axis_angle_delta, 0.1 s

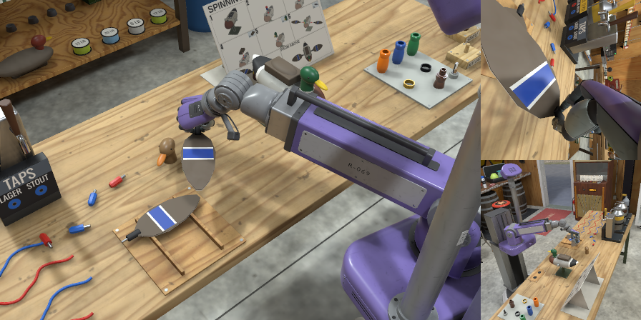R 593 325 145, 44 -31 -84, 40 91 -12, 0, tips 15 38 121, 16 63 122, 7 32 70, -8 29 64, -17 31 57. Base. Camera -360 667 1043, 64 -30 -71, -44 -90 -1

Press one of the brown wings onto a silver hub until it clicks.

position: 0.8 -2.7 0.0; rotation: -0.05 -0.01 -1.00 10.1; thumb: 0.2 1.5 -0.6; index: 0.3 -1.7 -0.5; middle: 0.0 0.0 0.1; ring: 0.0 0.0 -0.1; little: 0.1 0.0 0.1
